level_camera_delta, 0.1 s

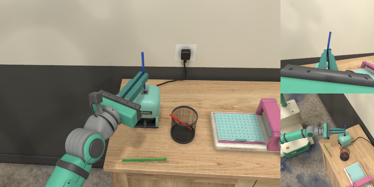R -20 492 574, 50 0 87, 87 0 -50, 6. Camera 1495, -4 70 72, 100 5 0

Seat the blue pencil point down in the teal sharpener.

R500512498500500500494
